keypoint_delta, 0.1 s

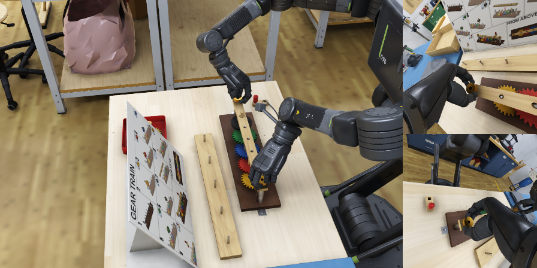R 108 973 1177, 0 100 1, 84 1 -55, 21, tips 14 29 124, 23 65 125, 6 65 124, -10 40 59, -21 41 53. L 155 975 809, 1 100 1, 68 -1 74, 20, tips 17 -29 124, 24 -63 125, 6 -64 124, -9 -41 58, -21 -41 53. Base. Camera 1084, -1 70 72, 100 2 0

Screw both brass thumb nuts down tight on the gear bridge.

R500500500523500499477500496t503519493i499492498m500491497r500501499l500500499 L500500499499500475504499521t499481494i499506498m499508497r500499498l500500498 B500500500
